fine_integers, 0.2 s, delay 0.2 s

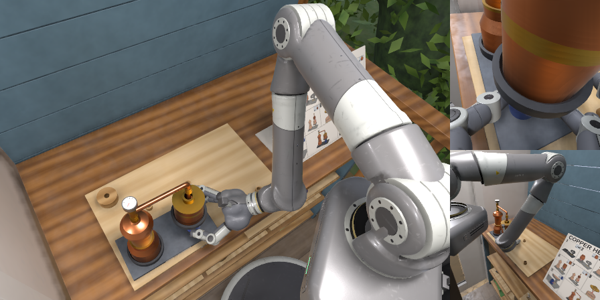R 436 -23 61, 75 38 -54, 51 -86 10, 36, tips 0 -31 175, 30 95 176, 0 28 177, -30 97 176. Base. Camera 280 311 940, 16 -56 -81, -92 -38 7
43644,-2320,6065,-25026,-7604,-14072,3619,0,-3121,17519,3034,9471,17624,0,2828,17706,-3034,9732,17568,0,0,0

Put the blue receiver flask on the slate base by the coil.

44865,-2614,5870,-25033,-7603,-14077,2141,0,-1262,16922,3034,9439,17638,0,135,16708,-3034,9715,17577,-2,0,-1
